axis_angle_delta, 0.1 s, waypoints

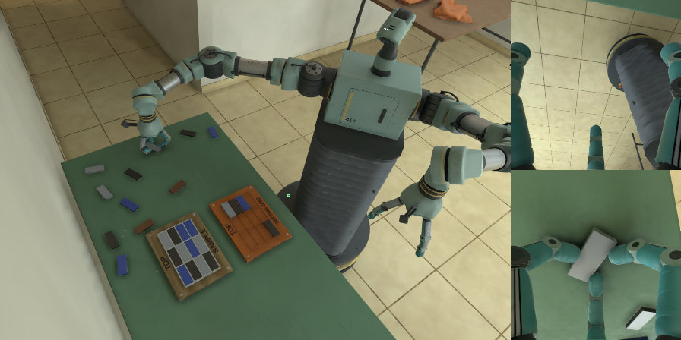R 290 -751 803, 0 0 -100, -98 18 0, 33, tips 0 -27 133, 20 12 133, -20 12 133. L 533 129 1077, 0 0 -100, 0 -100 0, 142, tips 0 82 147, 71 -41 147, -71 -41 147. Base. Camera 1123 -160 1830, -64 -13 -76, -29 95 8

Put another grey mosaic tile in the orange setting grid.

right position: 0.0 0.0 -0.1; rotation: 0.15 -0.50 -0.85 0.6; gripper: 1.7; thumb: 0.0 0.4 -0.2; index: -0.2 -0.2 -0.2; middle: 0.2 -0.2 -0.2
left position: 0.0 0.1 0.0
base: 0.0 0.0 0.1
